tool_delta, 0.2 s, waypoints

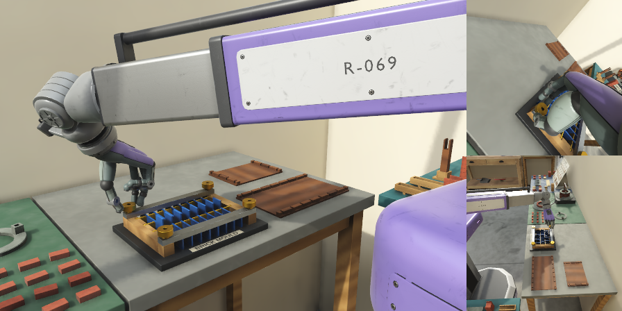R -198 281 687, 0 100 -1, 58 1 82, 27, tips 16 28 121, 23 71 123, 6 69 122, -8 31 77, -18 32 69. Base. Camera 337, 0 27 96, 100 1 0

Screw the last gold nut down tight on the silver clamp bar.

R499500500499500442504t499496501i501500500m500501500r499500501l500500502 B500500500
